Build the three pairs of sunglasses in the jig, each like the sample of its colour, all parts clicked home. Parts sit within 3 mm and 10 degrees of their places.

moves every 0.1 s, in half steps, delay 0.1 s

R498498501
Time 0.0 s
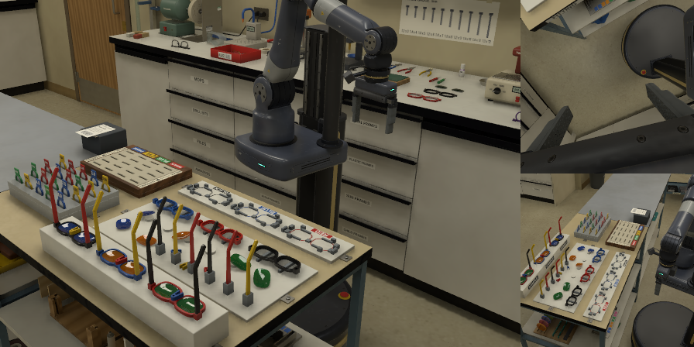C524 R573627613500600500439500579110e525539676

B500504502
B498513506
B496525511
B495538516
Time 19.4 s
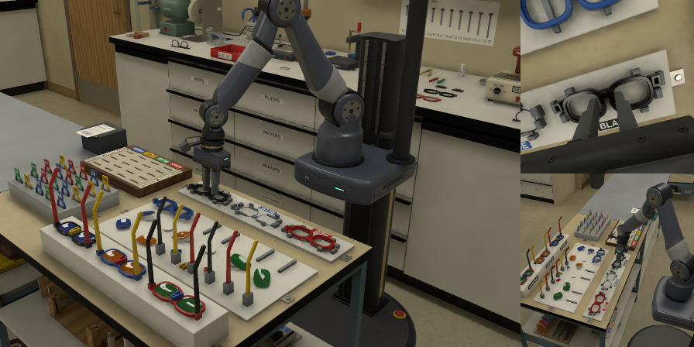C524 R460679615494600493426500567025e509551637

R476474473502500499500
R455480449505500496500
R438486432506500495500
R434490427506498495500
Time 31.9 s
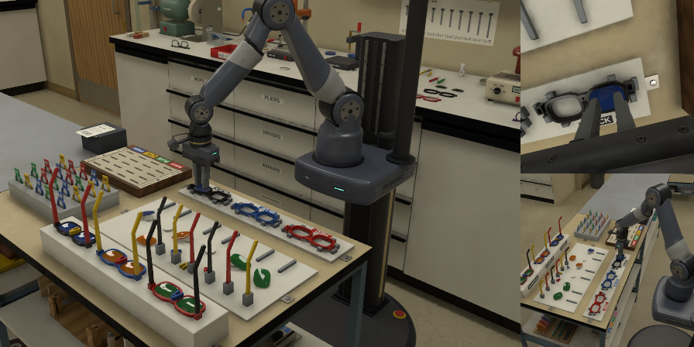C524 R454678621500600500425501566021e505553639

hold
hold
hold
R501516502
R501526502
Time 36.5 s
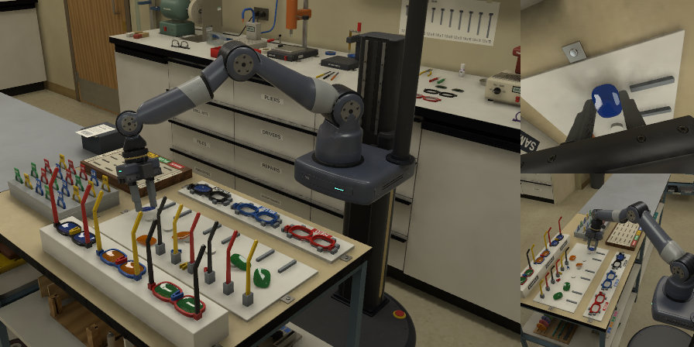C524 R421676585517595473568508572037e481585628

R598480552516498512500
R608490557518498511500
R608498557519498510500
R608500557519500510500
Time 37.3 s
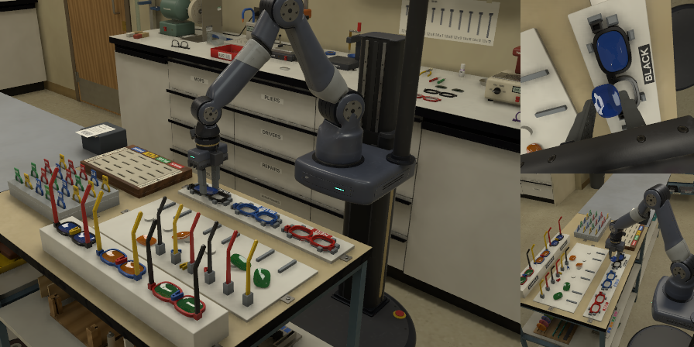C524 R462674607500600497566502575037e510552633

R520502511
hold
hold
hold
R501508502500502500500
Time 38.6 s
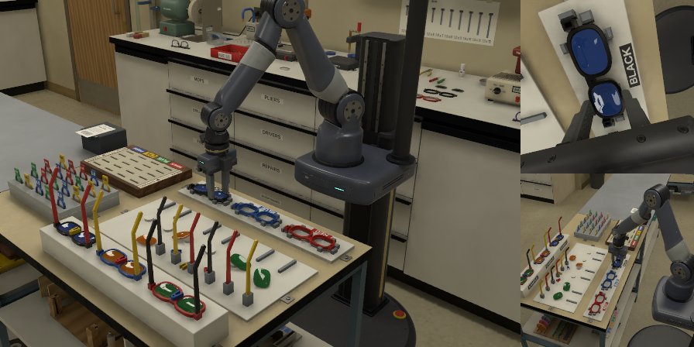C524 R466678610500600499568501573046e511551633

hold
R500494500
R500490500500500500469
R501492502
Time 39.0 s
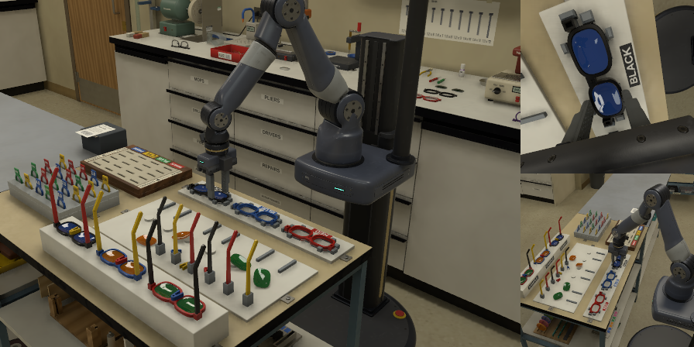C524 R466678609500600499568501573039e511551633

hold
R501500502501500502500
R500502500
R500506500
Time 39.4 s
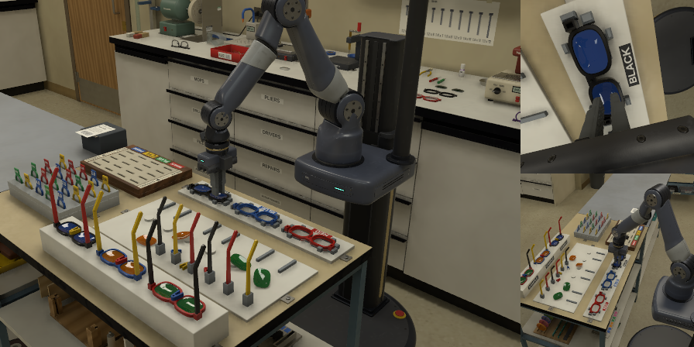C524 R466677610499600500568500574013e511551633

R501512502
R501510502
hold
hold
R501516502
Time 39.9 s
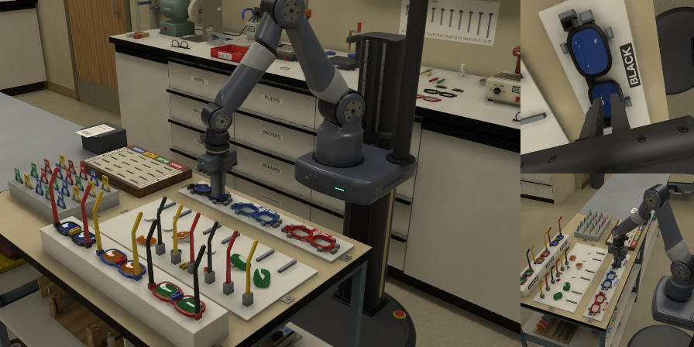C524 R466679610499600500568501573013e511551632

R501526502
R501530502
R501532502
R501524502
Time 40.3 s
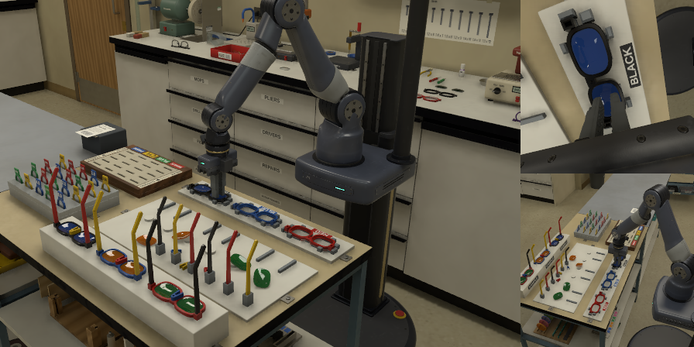C524 R466679609499600500568501573013e510552632

R501514502
R501512502
hold
hold
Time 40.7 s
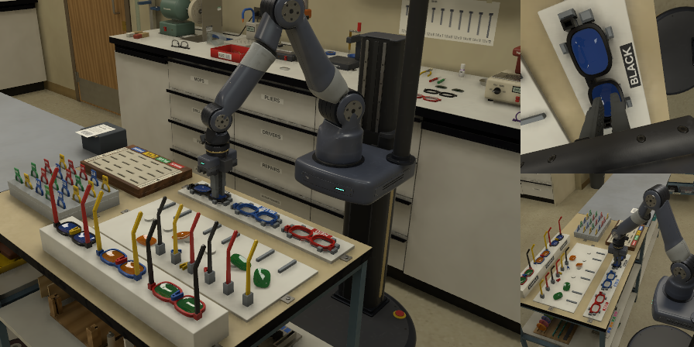C524 R466679609499600500568501573013e510552632

R500490500
R496470490499500498535
R479468452496496493500
R464482412493492485500
R457496389490490482500
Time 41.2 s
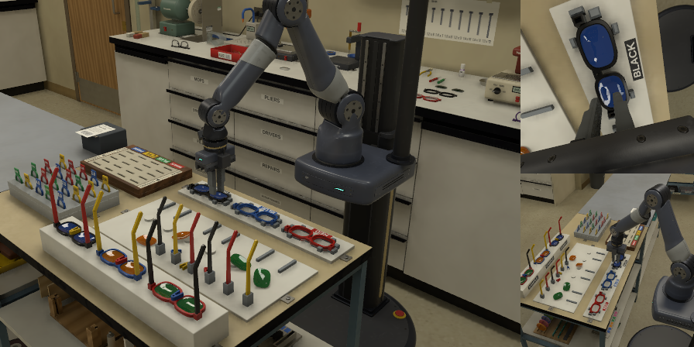C524 R464674605502600499567500574024e511551631

R456498382490490482500
R454498383489490481500
R453496382487490482500
R454496386486490483500
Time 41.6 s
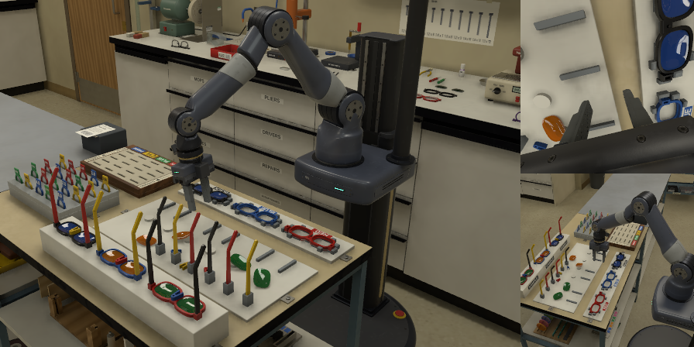C524 R455674580516598493561496579048e501564620

R459496398487492485500
R470498423491494489500
R483498453495496494500
R492496478
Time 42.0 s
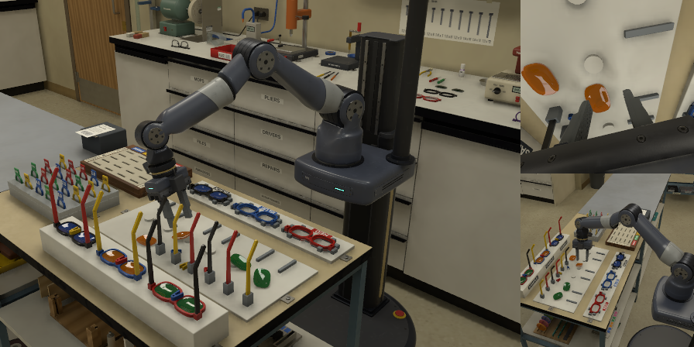C524 R446673558528595486555496583048e493582610

R496498495497500500500
hold
hold
hold
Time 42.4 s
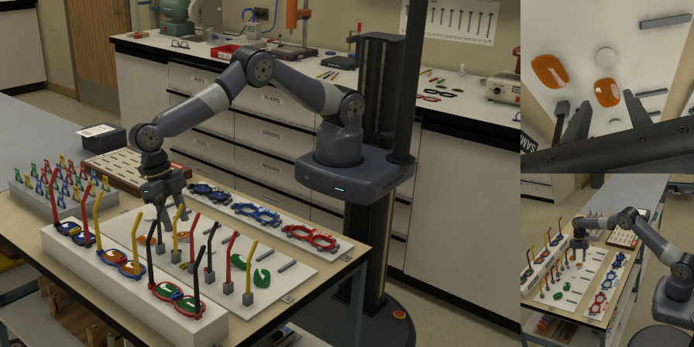C524 R445673555529594485554496584048e491585609

hold
R504512499
R510526496
R512530495
R510524496500498500500
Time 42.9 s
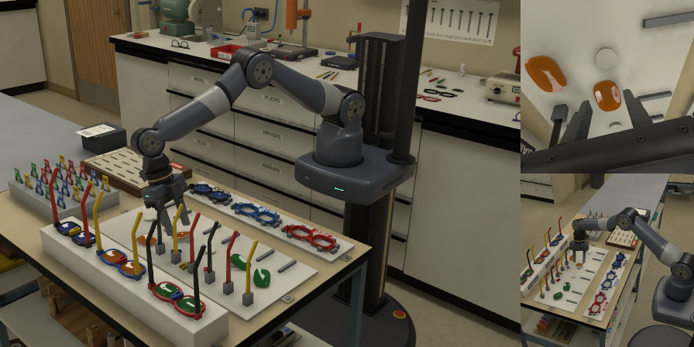C524 R446677555529594485555496584048e491586609

R507514499
R504506502500500500485
R501502502
hold
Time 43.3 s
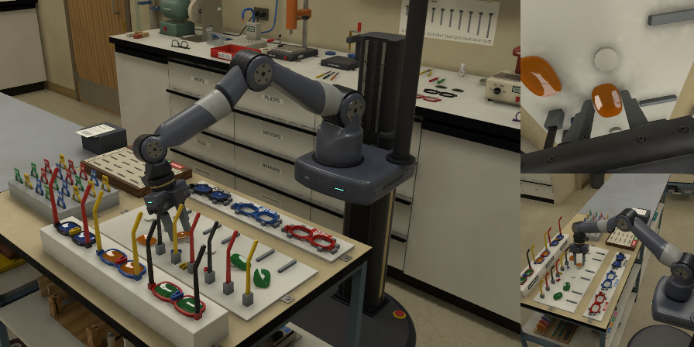C524 R447680554529594485554496584038e491587608

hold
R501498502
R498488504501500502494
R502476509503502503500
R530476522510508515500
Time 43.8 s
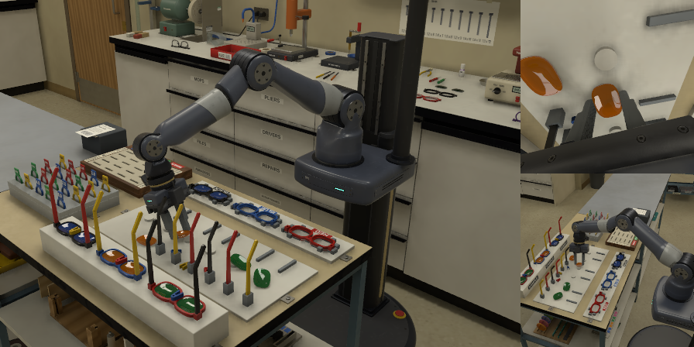C524 R447678555529595486554496584037e491587608

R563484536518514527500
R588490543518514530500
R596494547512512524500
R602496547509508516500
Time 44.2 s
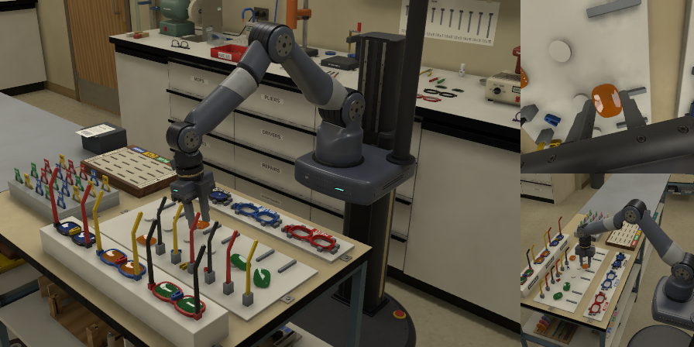C524 R461675562510599494562498578038e503569610

R603496546509506511500
R602496544507506508500
R602496544505504506500
R596496541503502503500
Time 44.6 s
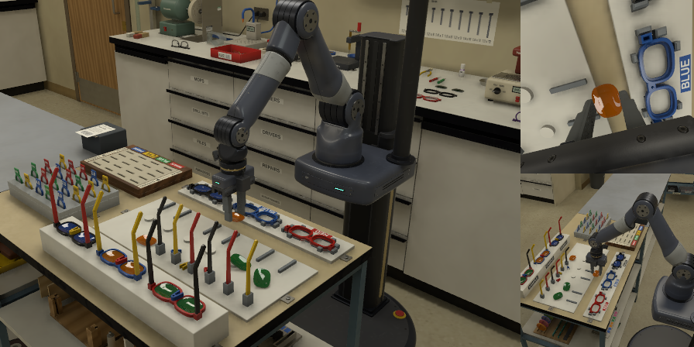C524 R483675571501600499566500575037e519555614

R587498536501502502500
R563498527
R538498517
R518498508
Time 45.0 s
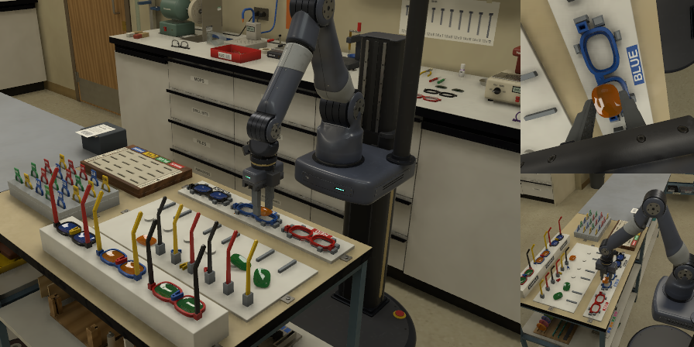C524 R499674578500600500567500574037e529548618

hold
hold
hold
R500508503501496502500
R500514503501494502500
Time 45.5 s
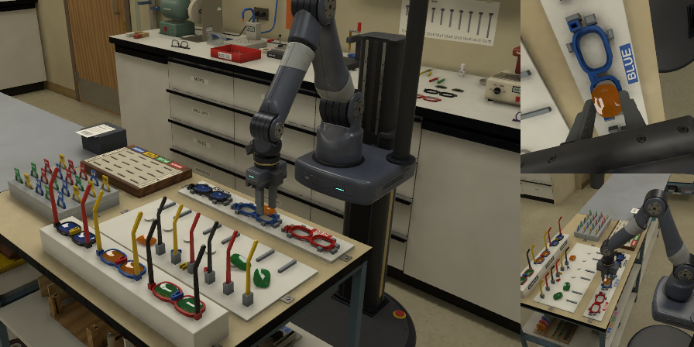C524 R500674578500600500567500574037e530548618

R500516503
R498514501498498501500
R498508501
R500504503500500500510
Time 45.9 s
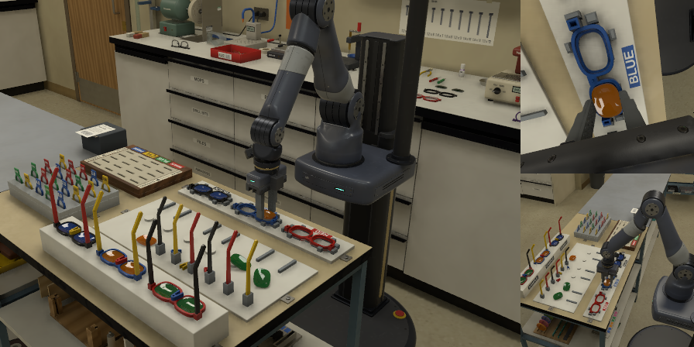C524 R500678578499600500565500576037e529549616

R500502503500500500507
R500500500
hold
hold
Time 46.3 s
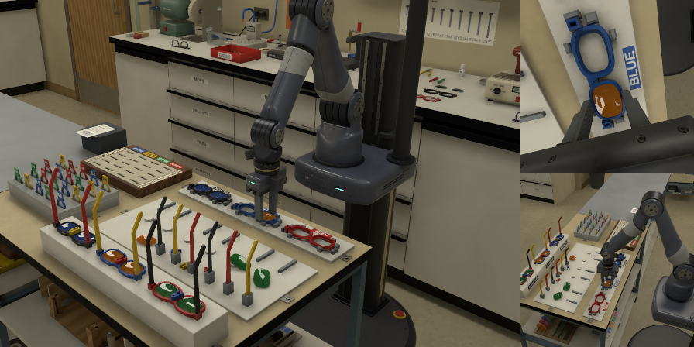C524 R500678578499600500565500576044e528549616

R500494503
R500488503500500500469
hold
R500498500
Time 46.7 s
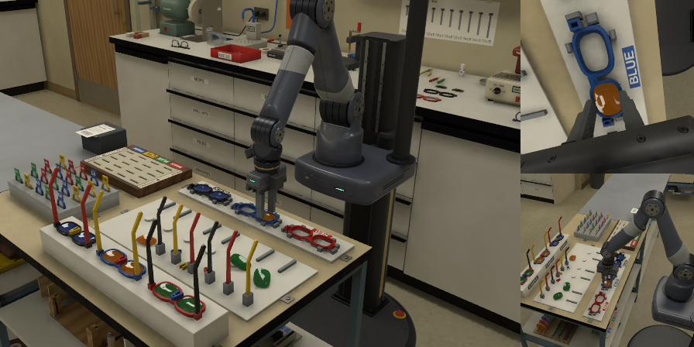C524 R500677579499600500565501576030e529549617

hold
R501502502
R501508502
R501512502
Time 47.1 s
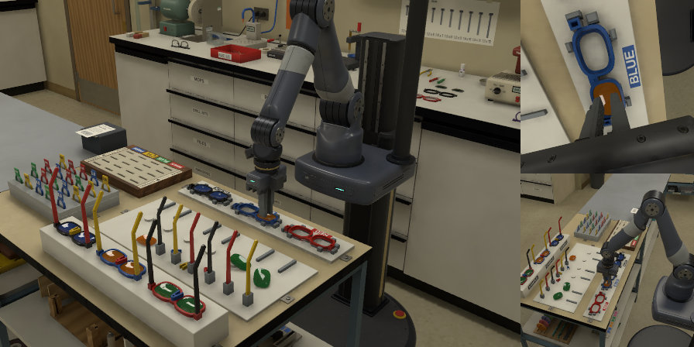C524 R500678578499600500565500576013e529549617

R500508500
hold
hold
R500516503
R500526503
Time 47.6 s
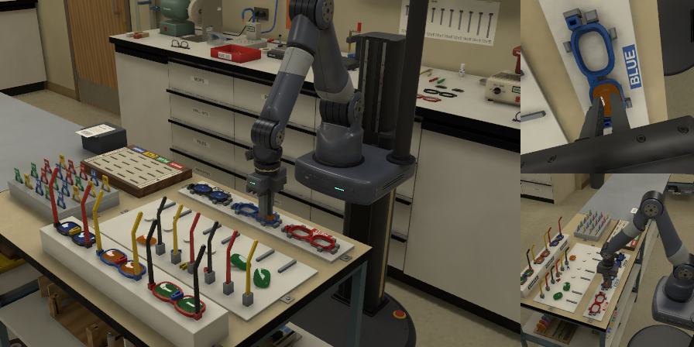C524 R500679578499600500565500576013e528550616

R498530501
R498532501
R500522500
R501514502
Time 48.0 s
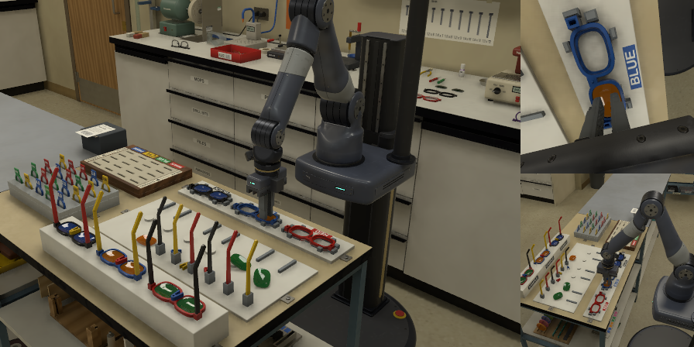C524 R500679578499600500565501576013e528550615

R501512502
hold
hold
R499490498
R496470490501498502535
